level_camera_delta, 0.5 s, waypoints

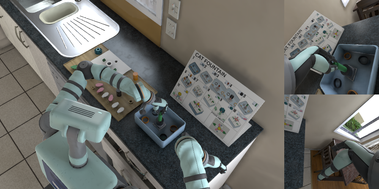R 243 984 386, 0 100 0, 100 0 -7, 81, tips 13 -10 103, 18 89 104, 3 90 105. L 90 1141 732, 5 100 -3, -98 4 -20, 3, tips 12 -29 104, 20 -46 106, 4 -44 104. Base. Camera 1269, 0 80 59, 100 0 0

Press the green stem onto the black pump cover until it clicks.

R500500500500500500500 L500515501500500501497t502487496i498508496m500504499 B500500500
